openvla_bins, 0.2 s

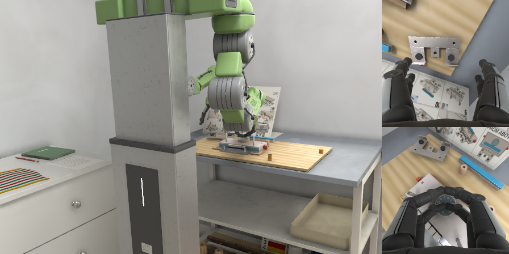R 245 27 1741, -8 59 80, 99 -7 15, 0, tips 18 -7 142, 18 4 140, -18 5 140, -18 -6 140. L 129 -28 1961, 4 98 21, -97 -1 24, 126, tips 18 74 147, 18 -74 146, -18 -74 147, -18 74 147. Base. Camera 485, -5 -98 -21

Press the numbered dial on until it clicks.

128 128 128 128 128 128 43 128 117 133 128 143 135 128 142 135 128 115 135 128 128 128 128 128 128 255 128 128 128 128 128 128 128 128 128 128 128 128 128 128 128
